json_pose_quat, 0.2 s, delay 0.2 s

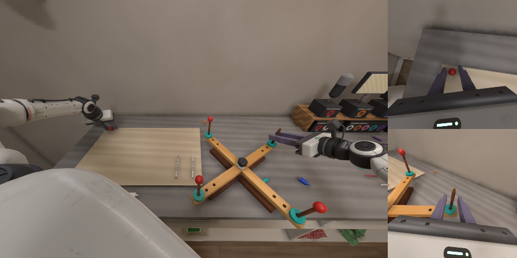R 707 -3 123, 41 78 -47, 88 -47 -1, 34. L 341 808 29, 31 39 -87, 79 -62 0, 38. Base. Head 36 40. Camera 139 50 528, 62 44 -64, 58 -81 0
{"right": {"position": [0.707, -0.003, 0.123], "rotation": [0.266, -0.736, -0.439, -0.440], "gripper": 0.034}, "left": {"position": [0.341, 0.808, 0.029], "rotation": [0.112, -0.869, -0.423, -0.233], "gripper": 0.038}, "base": [0.000, 0.000, 0.000], "head": [0.620, 0.700]}

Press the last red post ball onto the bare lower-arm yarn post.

{"right": {"position": [0.706, -0.003, 0.124], "rotation": [0.266, -0.736, -0.439, -0.441], "gripper": 0.000}, "left": {"position": [0.341, 0.808, 0.031], "gripper": 0.000}}
